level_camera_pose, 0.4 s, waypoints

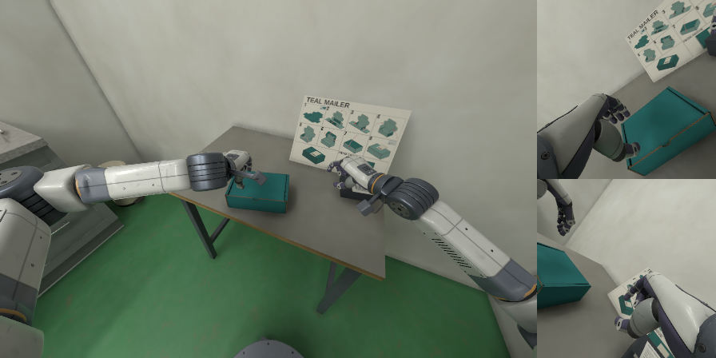R 212 394 431, -25 80 55, -36 -60 71, 21, tips 15 21 124, 16 72 126, 6 43 74, -10 40 66, -22 39 59. L -77 387 425, 4 95 31, -21 31 -93, 51, tips 15 -14 125, 21 -80 126, 4 -80 125, -13 -81 121, -28 -82 109. Base. Head 0 43. Camera 1342, 0 68 73, 100 0 0
R553598358475580555464440571021t500500500i500500500m500500500r500500500l500500500 L481597356504595531479531407051t500500500i500500500m500500500r500500500l500500500 B500500500 E500500

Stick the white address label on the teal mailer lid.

R575602343490561579506421562021t500501500 L481597356504595531479531407050i500501499m500501500
